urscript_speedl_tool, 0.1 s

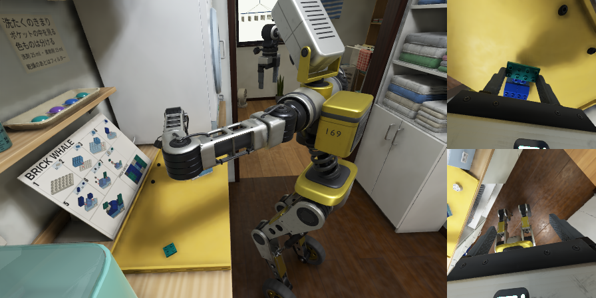R 193 280 1002, 0 100 0, 67 0 75, 110. L -187 494 679, 0 100 0, -51 0 86, 63. Base. Camera 571, -3 53 84, 100 6 0

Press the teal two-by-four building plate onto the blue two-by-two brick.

speedl(in_tool([0.000, 0.000, 0.000, 0.00, 0.00, 0.00]), a=5) # right
rq_move(0) # right
speedl(in_tool([-0.002, 0.000, 0.017, 0.00, 0.00, 0.00]), a=5) # left
rq_move(132) # left
set_base([0.000, 0.000, 0.00])
